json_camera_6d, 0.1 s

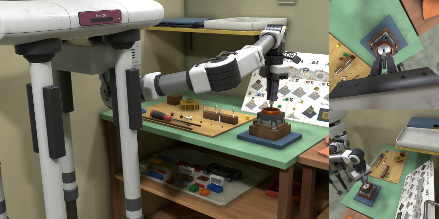R 383 -44 1507, 2 96 26, 36 24 -90, 14. Base. Camera 1309, -2 -96 -27
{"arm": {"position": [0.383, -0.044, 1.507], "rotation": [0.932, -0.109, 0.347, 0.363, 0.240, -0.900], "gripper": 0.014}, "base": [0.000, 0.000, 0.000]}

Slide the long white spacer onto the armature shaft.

{"arm": {"position": [0.384, -0.038, 1.508], "rotation": [0.932, -0.109, 0.347, 0.363, 0.239, -0.901], "gripper": 0.000}, "base": [0.000, 0.000, 0.000]}
